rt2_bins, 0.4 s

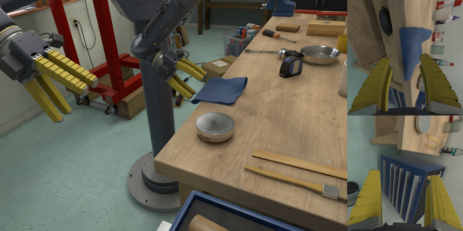R 642 -401 174, 43 48 -76, 60 48 65, 108. L 434 -2 12, 69 52 -50, 40 30 87, 70. Camera 1138 -398 429, -77 32 -55, 43 90 -7

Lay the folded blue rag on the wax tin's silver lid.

0 128 128 128 128 128 128 5 130 129 124 129 128 127 94
